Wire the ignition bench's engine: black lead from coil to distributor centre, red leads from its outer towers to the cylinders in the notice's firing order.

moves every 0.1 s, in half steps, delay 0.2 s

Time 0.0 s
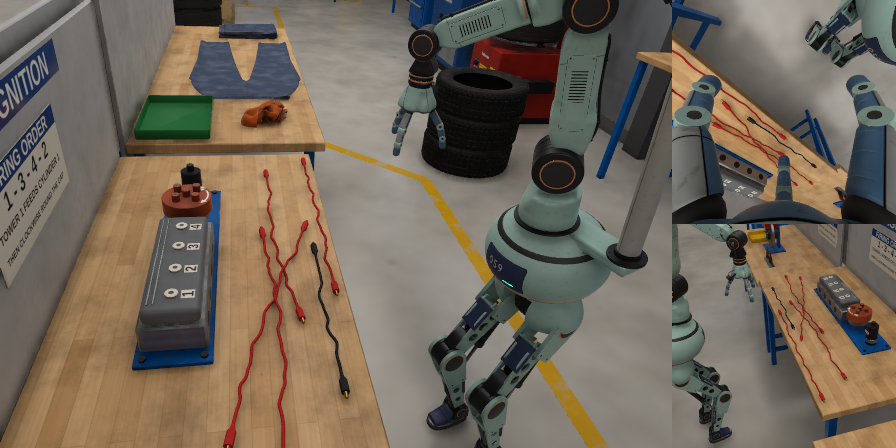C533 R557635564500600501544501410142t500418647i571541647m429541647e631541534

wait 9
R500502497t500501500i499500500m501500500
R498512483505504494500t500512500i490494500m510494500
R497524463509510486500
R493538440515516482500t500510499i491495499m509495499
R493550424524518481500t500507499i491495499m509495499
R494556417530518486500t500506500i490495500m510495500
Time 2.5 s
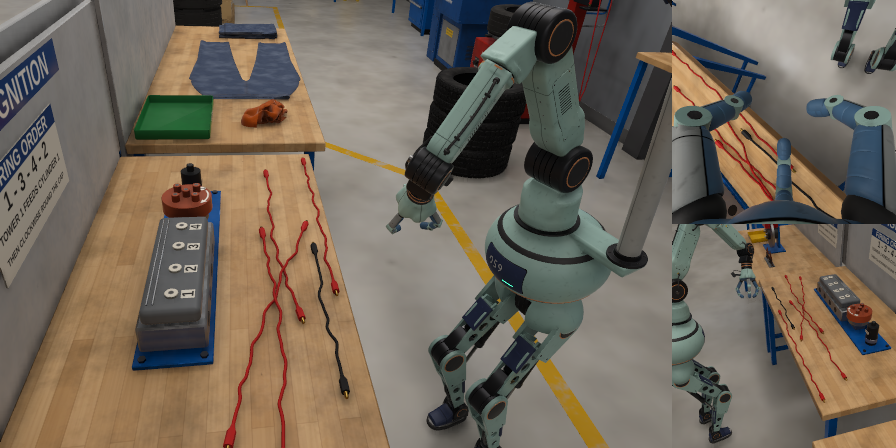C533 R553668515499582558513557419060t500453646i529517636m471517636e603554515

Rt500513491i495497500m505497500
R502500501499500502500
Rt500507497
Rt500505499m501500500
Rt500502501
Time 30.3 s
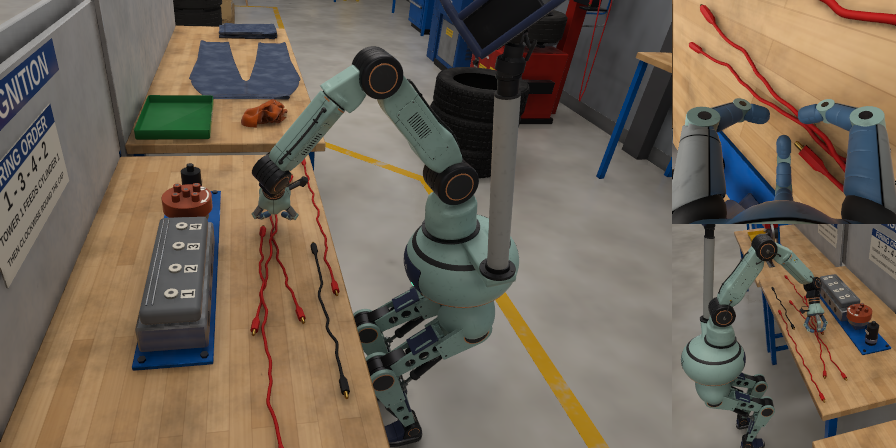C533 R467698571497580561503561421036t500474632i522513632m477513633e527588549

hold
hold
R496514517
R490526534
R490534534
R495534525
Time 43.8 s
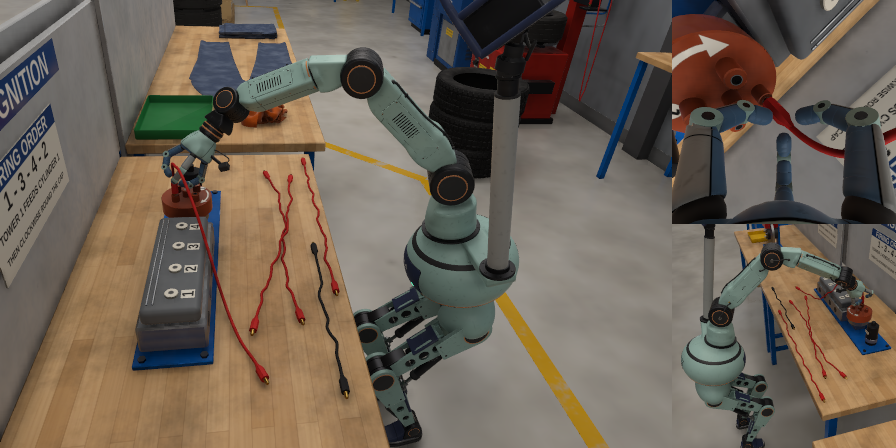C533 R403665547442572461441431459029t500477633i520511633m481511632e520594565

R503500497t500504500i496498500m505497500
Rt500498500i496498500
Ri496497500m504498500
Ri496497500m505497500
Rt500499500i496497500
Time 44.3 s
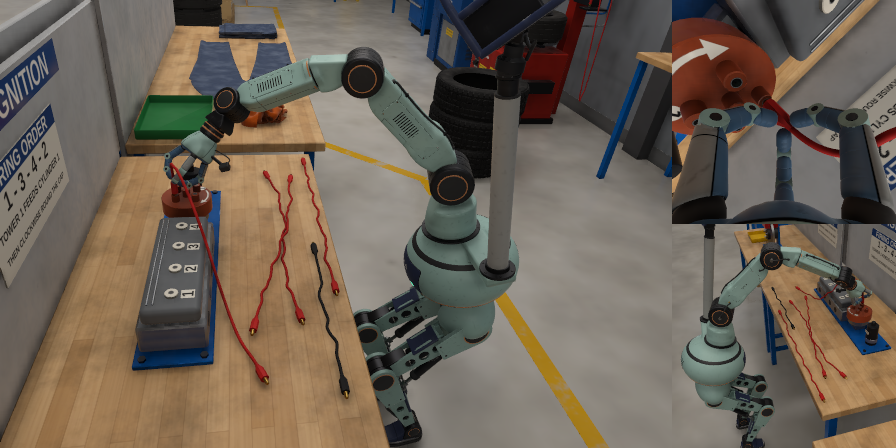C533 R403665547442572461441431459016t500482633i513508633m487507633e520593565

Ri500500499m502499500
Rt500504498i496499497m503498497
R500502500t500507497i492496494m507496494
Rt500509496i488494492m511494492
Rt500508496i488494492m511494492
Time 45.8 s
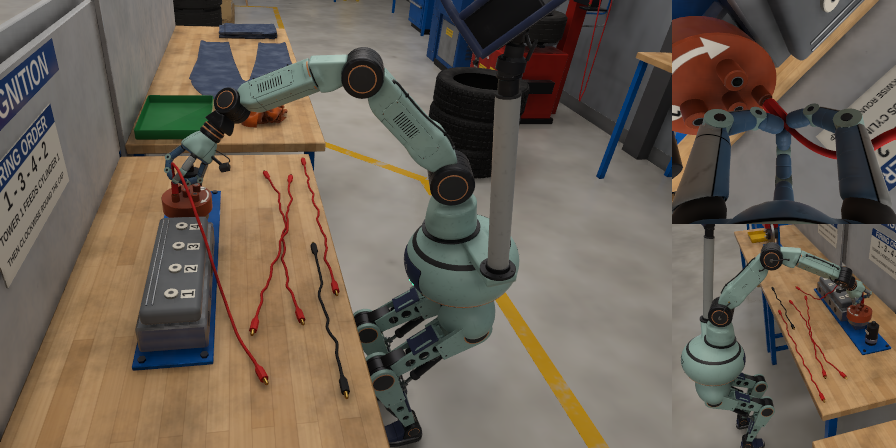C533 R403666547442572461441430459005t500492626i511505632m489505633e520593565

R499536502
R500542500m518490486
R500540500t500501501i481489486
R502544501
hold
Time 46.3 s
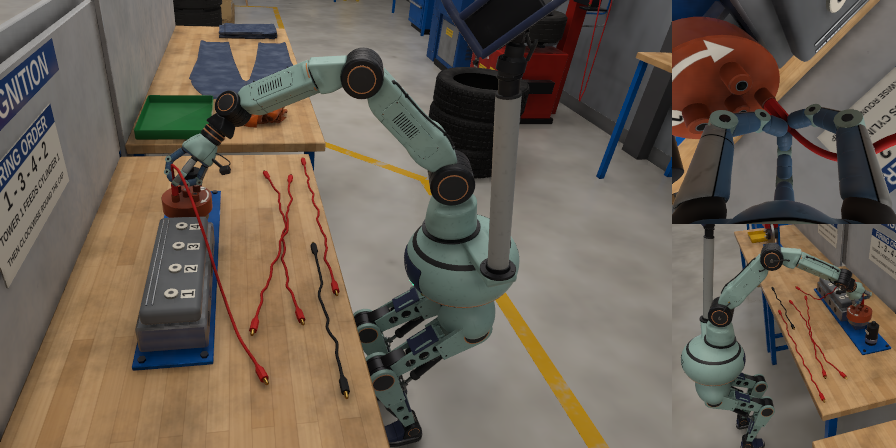C533 R403668548441571461442429460005t500495625i511507633m489507633e520594565

Rm520487485
Rm520486485
hold
Rm519486485
R500530500t500495503i486490489m513490489
R500522500t500487506i498497495m502496496
R500514500t500482507i507502498m493501499
R502504501t500483507i508502499m491502499
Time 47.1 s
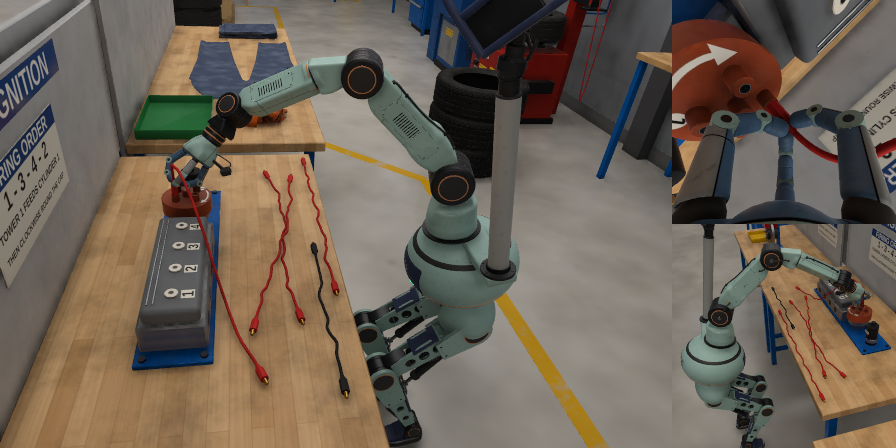C533 R403668548441571461442429460007t500496625i512509634m488509634e520594565

R510488506t500492503i508502500m492502500
R521480515t500495502i504501501m496502501
R536476525t500499500i501500500m499500500
R551472530498500499500t500501500
R560470509489504491500m501500500
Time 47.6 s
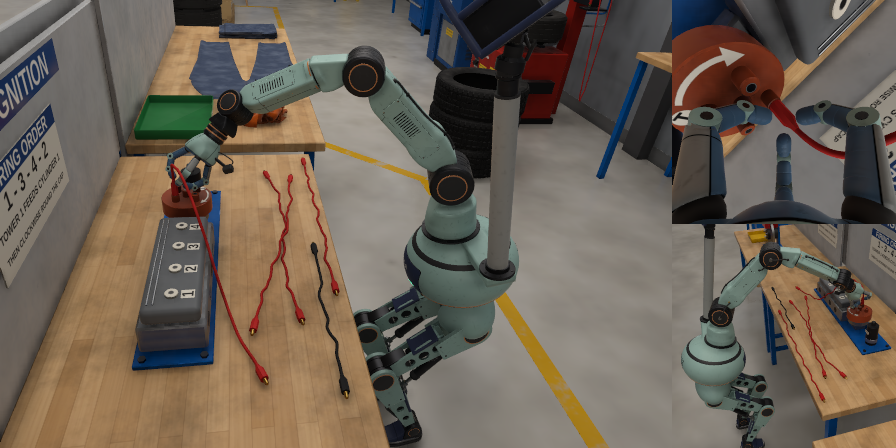C533 R406667549442572461441431459031t500477633i520511632m480512633e522592566

R566472477478510479500t500501500
R562486442473516470500
R555498418470520462500
R552504410469520459500
R554508407471520457500
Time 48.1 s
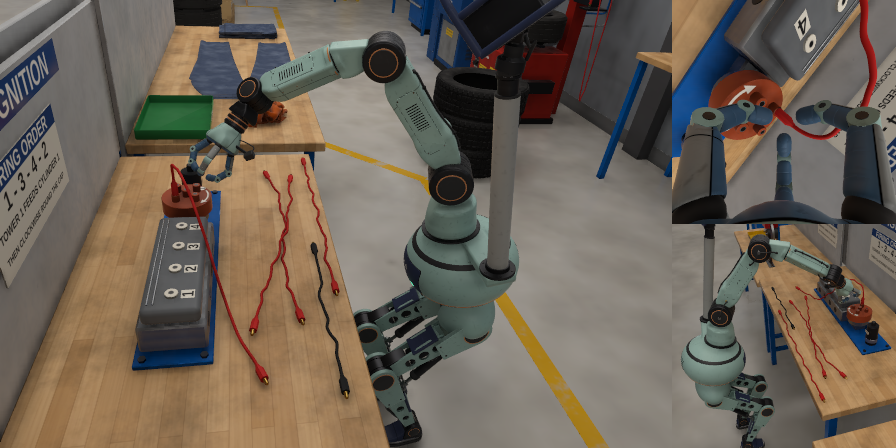C533 R422661546449573455429434474030t500477633i520511632m480512633e533583565

R553506409473520457500
R552506410476520457500
R551508407479522454500
R550510406483522452500
R547510406486522454500
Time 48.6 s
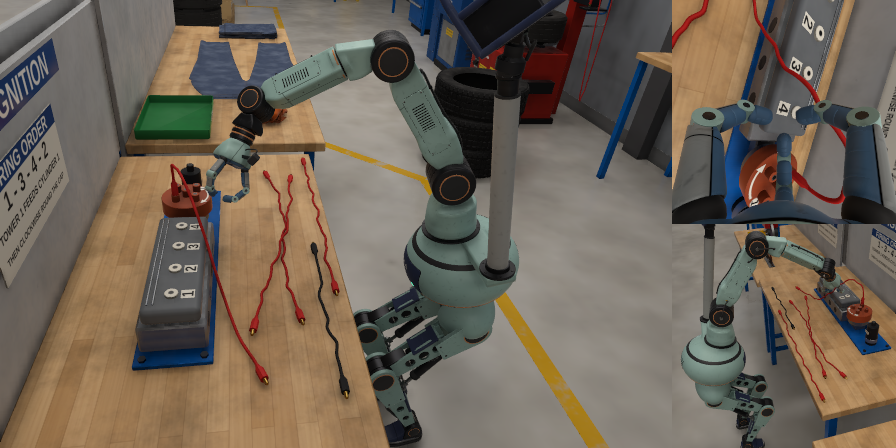C533 R437662521468576444407464505030t500477633i520511632m480512633e536581559

R548512405487522453500
R547514404490522453500
R543516405494522454500
R538518404497522453500
R538522401500522453500
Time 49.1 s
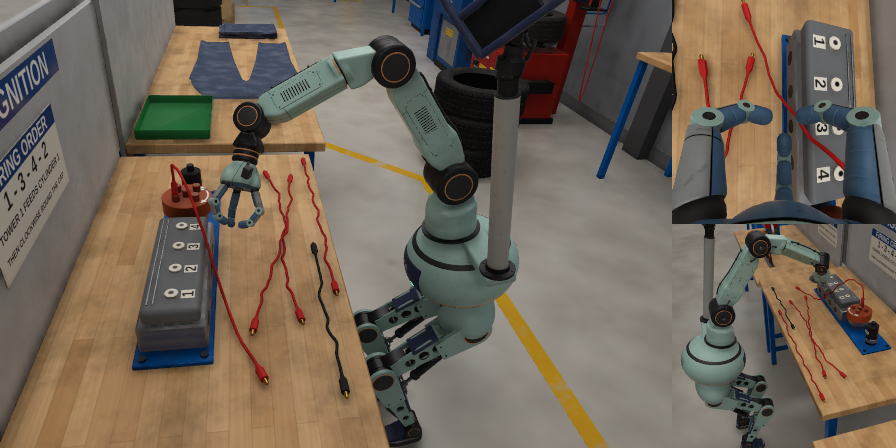C533 R449665497487578439404505526030t500477633i520511632m480512633e534583552

R534524403503522456500
R532526402506522455500
R530528402509522458500
R528532401511522459500
R527532402512522461500
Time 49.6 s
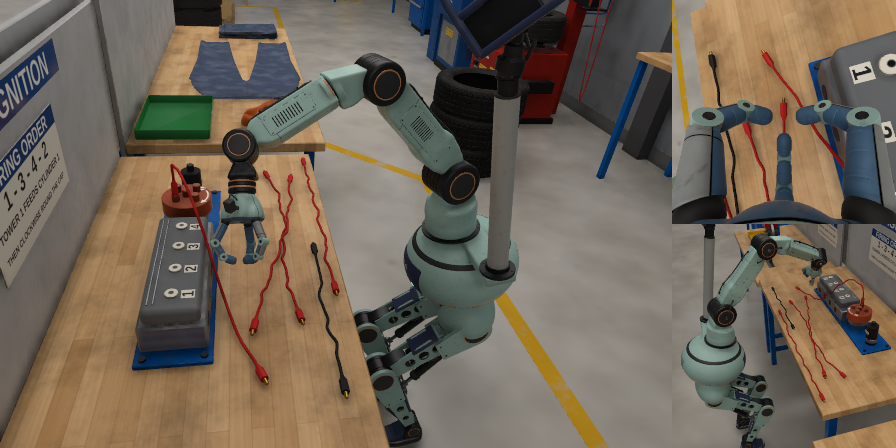C533 R461671468510579440425546547030t500477633i520511632m480512633e526591540

R526534407514522465500
R522542417513518472500
R521552431511514478500
R517560452506510487500
R512564471502506494500
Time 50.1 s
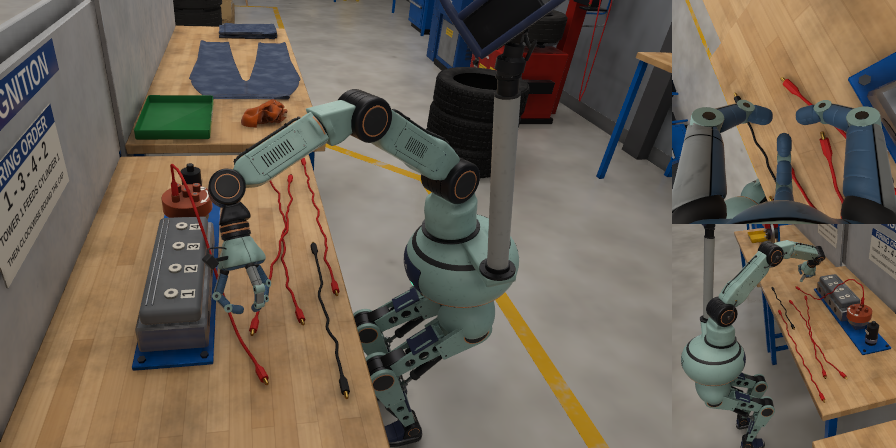C533 R468681442526580446455560566030t500477633i520511632m480512633e519608524

R508560484
R507550488
R505530494
hold
hold
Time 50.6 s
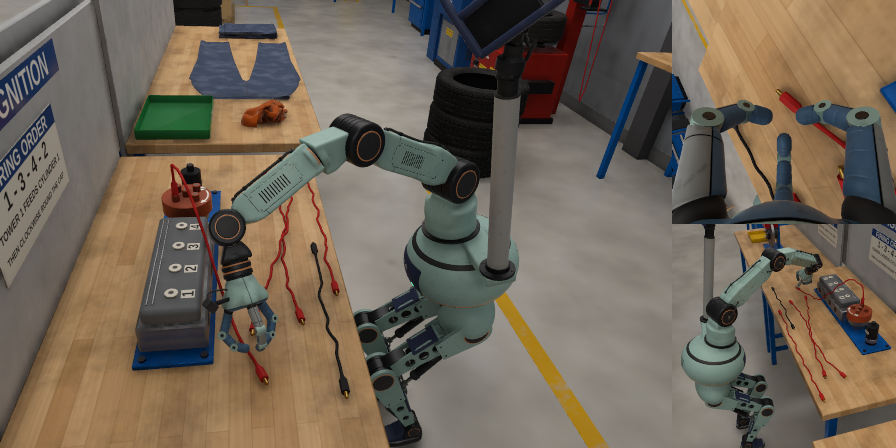C533 R471697434530580447462560570030t500477633i520511632m480512633e516618517

hold
R503512490
R508526481
R510534479
R508532484
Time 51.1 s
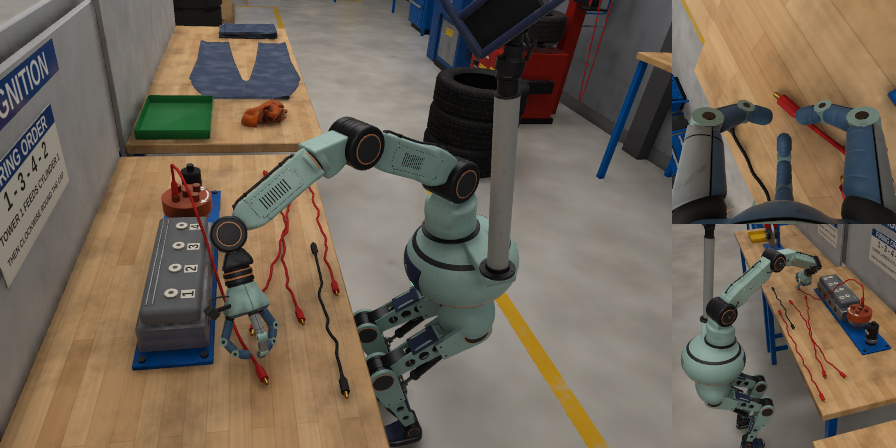C533 R472700432529580447462561570030t500477633i520511632m480512633e516619516

R507528488
R504522493
R501512496
hold
hold
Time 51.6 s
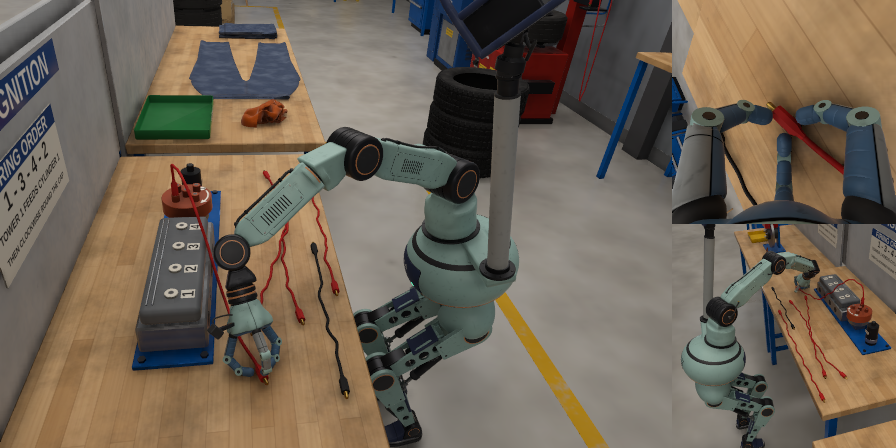C533 R474707428529580447462560570030t500477633i520511632m480512633e516624513

R498510499t500505500i496498500m504497500
R497518497
R498518499t500499500i496499501m505498500
Ri496499501m505499500
Rt500499500i496500501m501502500
Ri495500500
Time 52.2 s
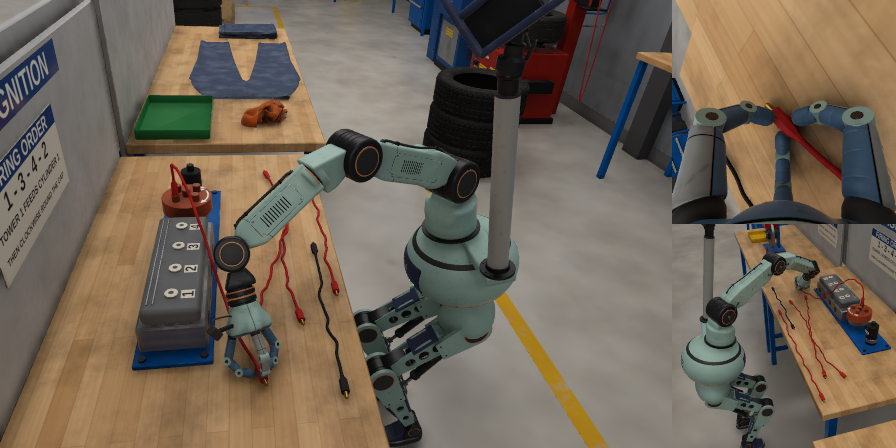C533 R473708428529580447462561570023t500479633i517508632m483508632e515625513

Rt500501500i499503500m501503500
R504514498501500498500t500503499i497501499m505501499
Rt500504499i495500498m506500498
hold
R503514497t500504499
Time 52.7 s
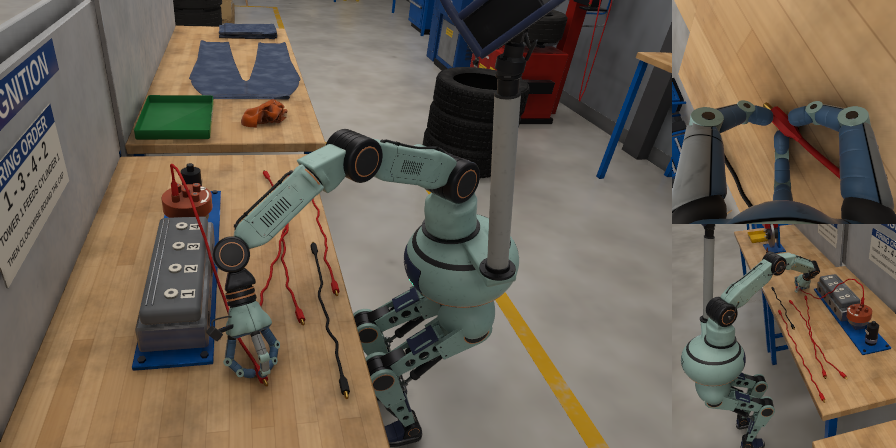C533 R473708428529580447462560570021t500478632i515505632m484506632e515625513

R503512497
R503500497500500500500
R503486497
R501474498i495499497m505498498
R500464500i494498496m506497497
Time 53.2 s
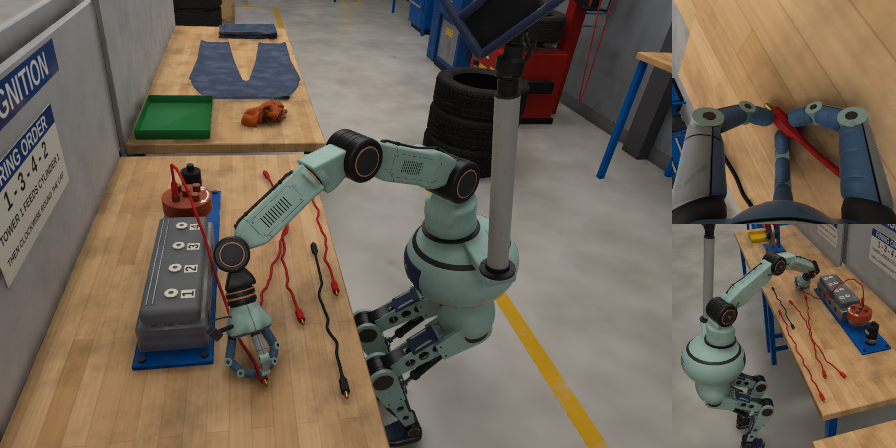C533 R473708428528580447462560571019t500480632i515506632m485507632e515625513

R500460500t500501499i493498495m507497496
R500460500i492498495m508497495
R499476502t500501499
Rt500501500m508498496
R500500500
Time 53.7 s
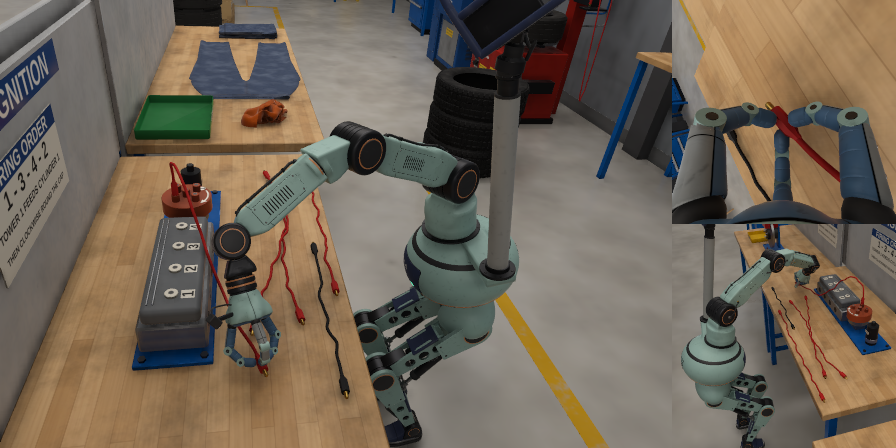C533 R473699428528580447462560570017t500482631i514506632m485506632e517620514

hold
R500496503i490498494m510498494
R493482512505494507500t500503499i489497493m511497493
R485462524513488516500i488496493m512497493
R479440537521484525500i488496492
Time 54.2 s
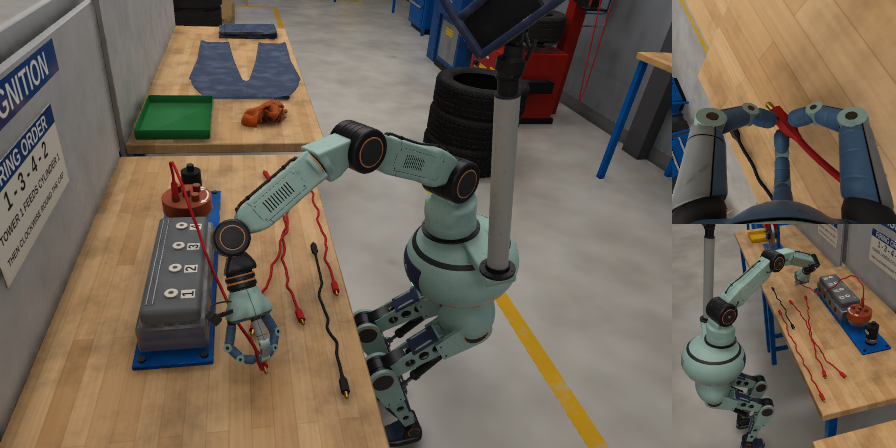C533 R473698428529580447462560570017t500482631i514506632m485505632e517619514

R473422548524482533500
R469414552526482537500t500501500m512497492
R469416555529482537500i488497492
R466420560529486540500
R463428566529490543500
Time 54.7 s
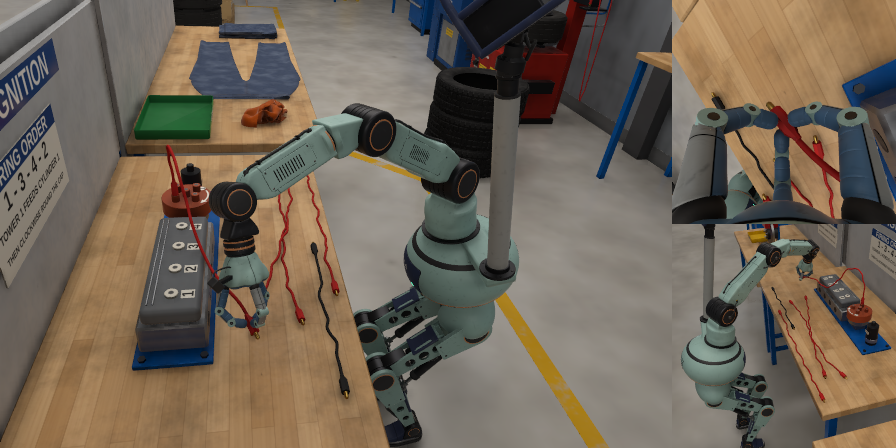C533 R467681439513593466440535572016t500484630i514505632m485505632e522609517

R461440574529492543500m513498492
R456450581531492541500i487497491
R454464584529492540500
R451476587529490537500t500500501i487498492
R449488593527488533500
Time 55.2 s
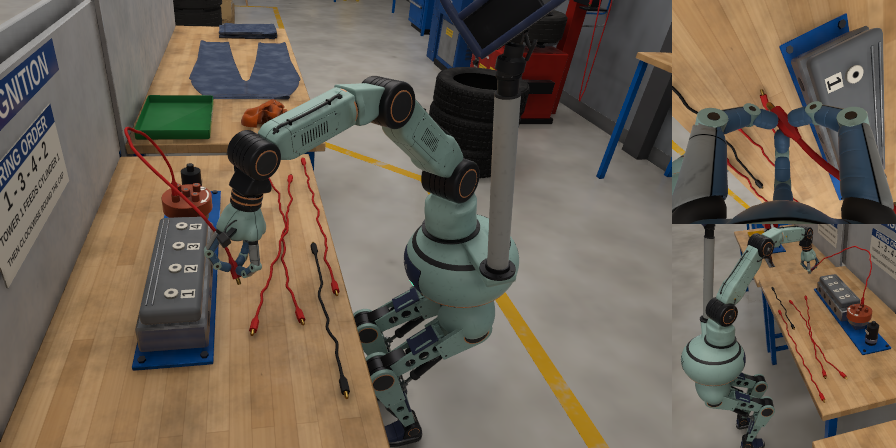C533 R456663460478597492428490569015t500484630i514505632m485506632e531595523

R449498595527486530500
R450504594528484526500
R447506594528482523500
R447508594527480520500i487498491
R449508595527478517500m513498492
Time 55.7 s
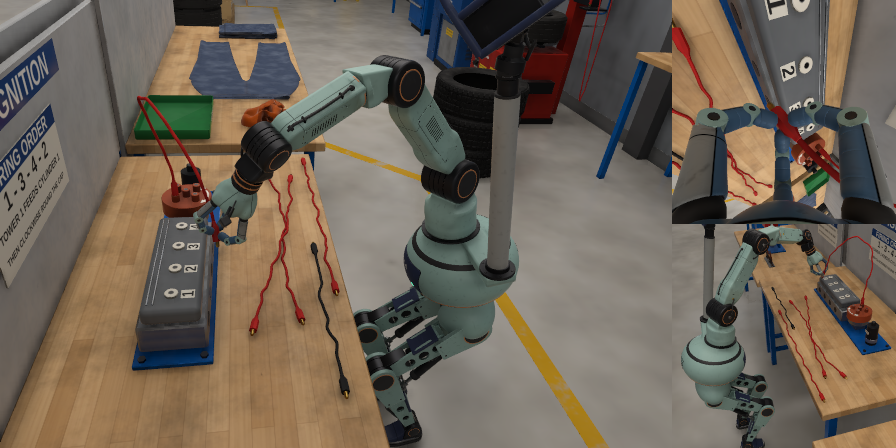C533 R441659485451586511429453553016t500483631i514505632m485506632e536587532

R448508590524478515500
R448510581521480512500
R446516562515486507500i487499491
R445520540509492505500
R448522524
